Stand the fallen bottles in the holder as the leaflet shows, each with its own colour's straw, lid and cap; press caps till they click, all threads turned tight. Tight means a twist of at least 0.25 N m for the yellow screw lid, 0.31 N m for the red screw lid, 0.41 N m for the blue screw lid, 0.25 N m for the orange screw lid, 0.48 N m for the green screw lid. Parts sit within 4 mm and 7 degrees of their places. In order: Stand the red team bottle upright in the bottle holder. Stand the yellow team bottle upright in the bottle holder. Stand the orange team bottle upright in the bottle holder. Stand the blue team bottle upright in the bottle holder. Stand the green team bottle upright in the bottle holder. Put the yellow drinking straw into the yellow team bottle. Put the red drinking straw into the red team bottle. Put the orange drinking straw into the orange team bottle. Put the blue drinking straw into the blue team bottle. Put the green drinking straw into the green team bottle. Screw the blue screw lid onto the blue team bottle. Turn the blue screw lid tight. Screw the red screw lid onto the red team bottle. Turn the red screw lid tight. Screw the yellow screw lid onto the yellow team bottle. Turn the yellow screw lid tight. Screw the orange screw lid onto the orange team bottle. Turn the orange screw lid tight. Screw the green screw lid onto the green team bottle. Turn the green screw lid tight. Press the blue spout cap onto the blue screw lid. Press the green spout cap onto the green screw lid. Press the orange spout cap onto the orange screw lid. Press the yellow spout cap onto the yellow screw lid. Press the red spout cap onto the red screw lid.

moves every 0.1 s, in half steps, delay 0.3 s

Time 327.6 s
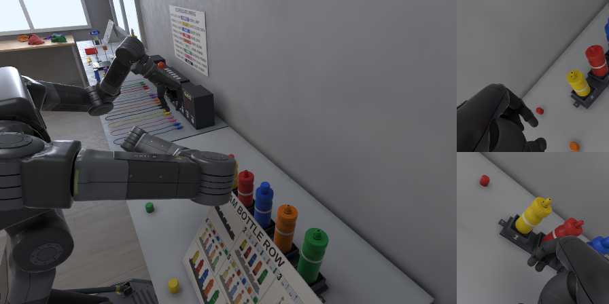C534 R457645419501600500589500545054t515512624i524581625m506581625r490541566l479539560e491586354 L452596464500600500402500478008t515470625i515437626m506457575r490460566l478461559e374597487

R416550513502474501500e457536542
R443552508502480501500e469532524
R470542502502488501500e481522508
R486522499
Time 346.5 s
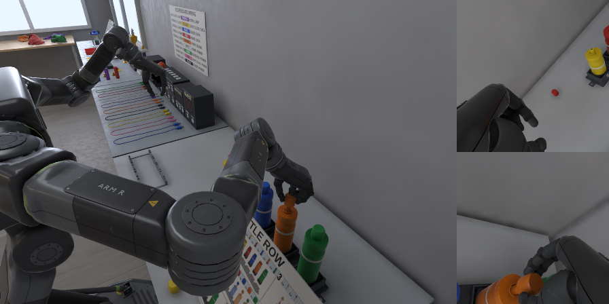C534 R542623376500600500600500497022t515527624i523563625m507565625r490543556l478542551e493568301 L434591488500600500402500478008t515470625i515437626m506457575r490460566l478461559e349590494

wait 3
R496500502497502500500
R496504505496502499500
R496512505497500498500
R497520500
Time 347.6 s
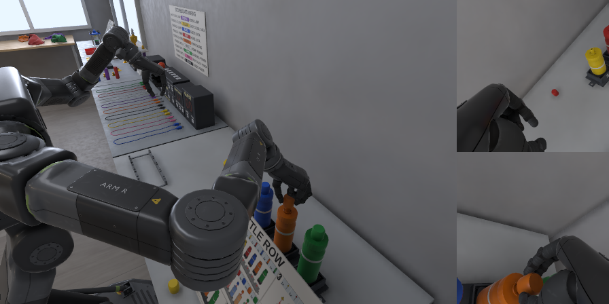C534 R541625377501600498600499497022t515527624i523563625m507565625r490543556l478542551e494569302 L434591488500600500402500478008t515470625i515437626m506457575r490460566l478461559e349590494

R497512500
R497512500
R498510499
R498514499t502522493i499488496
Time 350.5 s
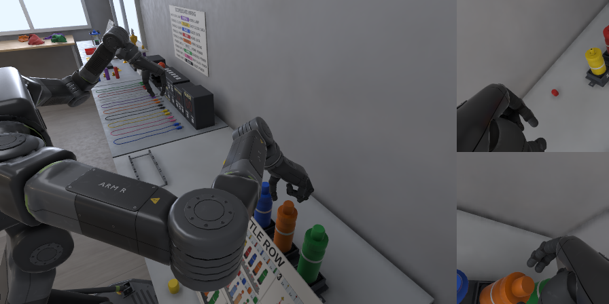C534 R539622379498600497600503506052t515513624i524580625m506580625r490540562l479539557e494568302 L434591488500600500402500478008t515470625i515437626m506457575r490460566l478461559e349590494

R408450517495430529500r500500501
R409440492496428528500
R412434476496426528500
R412436464497426526500
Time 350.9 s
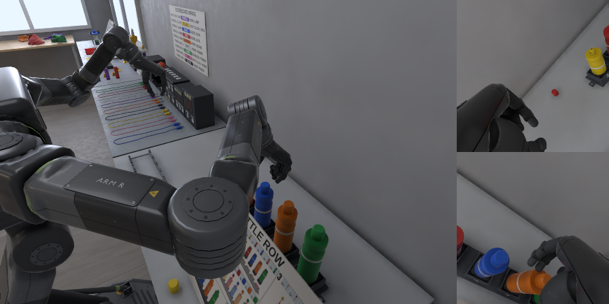C534 R524614387483598489588520543054t515512624i524581625m506581625r490540565l479539559e495565304 L434591488500600500402500478008t515470625i515437626m506457575r490460566l478461559e349590494

R412440456500424526500e488482467
R405462449501424524500
R402492441502424520500
R401536435505424517500
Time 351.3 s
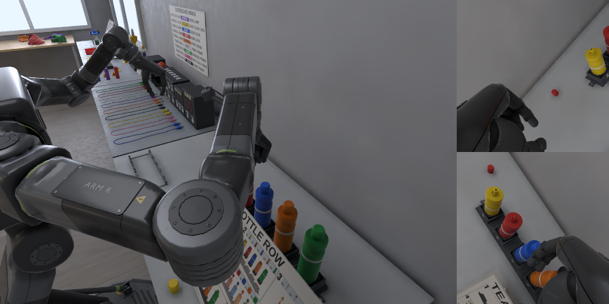C534 R506601382475594476551534579055t515512624i524581625m506581625r490540566l479539559e493562299 L434590488500600500402500478008t515470625i515437626m506457575r490460566l478461559e349590494

R410570437509424515500
R422596441513426513500
R432612447517428511500
R438620449521432506500
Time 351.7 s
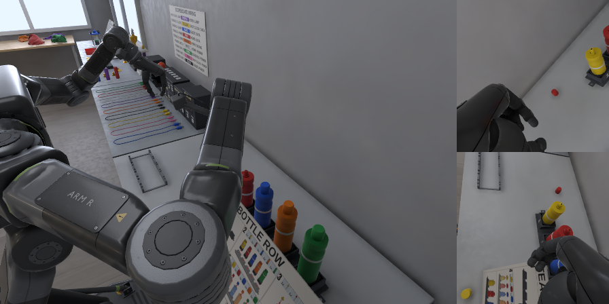C534 R488602371479592466501535594055t515512624i524581625m506581625r490540566l479539559e489561290 L434591488500600500402500478008t515470625i515437626m506457575r490460566l478461559e349590494

R441624449525434504500
R443622450529438502500
R445622450531442499500
R450616453531448499500
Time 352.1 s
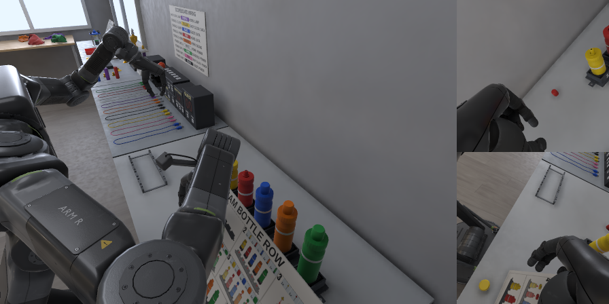C534 R475625361490595470454523586055t515512624i524581625m506581625r490540566l479539559e483567281 L434591488500600500402500478008t515470625i515437626m506457575r490460566l478461559e349590494

R455608457530456498500
R466594468524466499500
R476582479521474499500
R487560487516482500500
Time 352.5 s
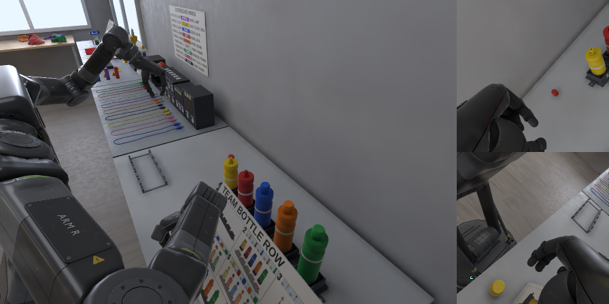C534 R465649352498599487425507566055t515512624i524581625m506581625r490540566l479539559e477570275 L433590488500600500402500478008t515470625i515437626m506457575r490460566l478461559e349590494

R494528495508490499500
R498506499
hold
hold
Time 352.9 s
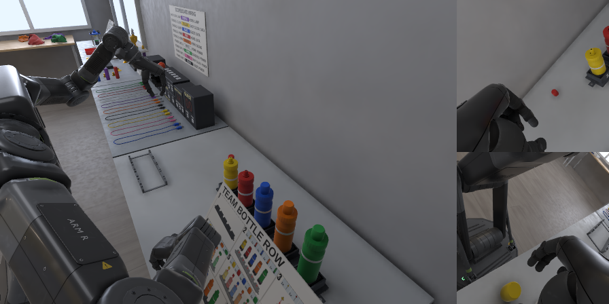C534 R461663348500600500415500553055t515512624i524581625m506581625r490540566l479539559e477573275 L434590488500600500402500478008t515470625i515437626m506457575r490460566l478461559e349590494

hold
hold
R502498501
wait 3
R497524500t500503500i500497500m500498500e510506510
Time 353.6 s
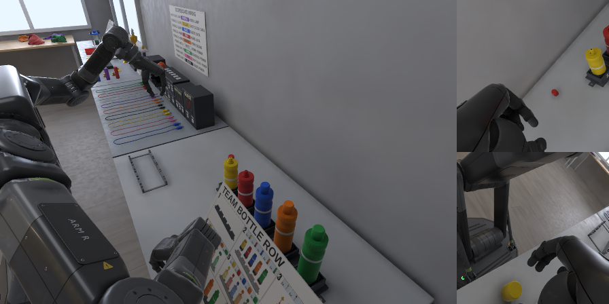C534 R461664349500600500415500553055t515512624i524581625m506581625r490540566l479539559e477574275 L434590488500600500402500478008t515470625i515437626m506457575r490460566l478461559e349590494

R496546499t500506500i500495500m500495500
R497556500i500495500
R498550499t500504500i500495500m500496500
R498544499t500504500i500496500m500496500
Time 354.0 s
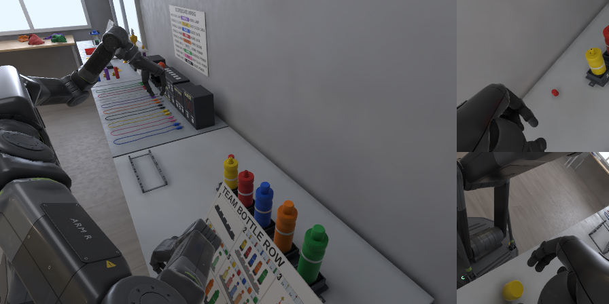C534 R461667349500600500415500553052t515513624i524579625m506580625r490540566l479539559e477574276 L433591488500600500402500478008t515470625i515437626m506457575r490460566l478461559e349590494

R498536499i500496500m500496500
R498522499t500503500i500496500m500496500
R500508500t500503500i500496500m500496500
Rt500503500i500496500m500496500
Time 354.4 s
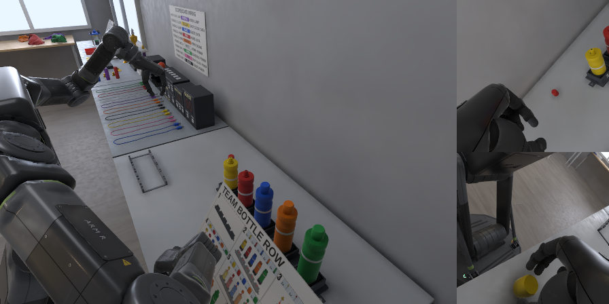C534 R461676348500600500415500552040t515519624i524573625m506574625r490540566l479539559e479579279 L434590488500600500402500478008t515470625i515437626m506457575r490460566l478461559e349590494

Rt499503500i500496500m500496500
Rt499504500i500496500m500496500
Ri500496500m500496500
Rt500504500i500496500m500496500
